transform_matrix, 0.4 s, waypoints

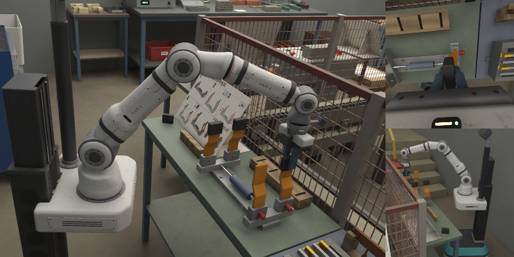R 672 -68 1043, 0 1 -100, 39 -92 -1, 21. Base. Camera 236 -1028 1657, 10 88 -46, 99 -7 9
matrix: 0.919 0.393 -0.004 0.672 0.393 -0.919 0.005 -0.068 -0.002 -0.006 -1.000 1.043; gripper: 0.021
base: 0.000 0.000 0.000

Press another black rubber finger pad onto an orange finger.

matrix: 0.918 0.395 -0.009 0.672 0.395 -0.918 0.014 -0.066 -0.002 -0.016 -1.000 1.041; gripper: 0.042
base: 0.000 0.000 -0.001
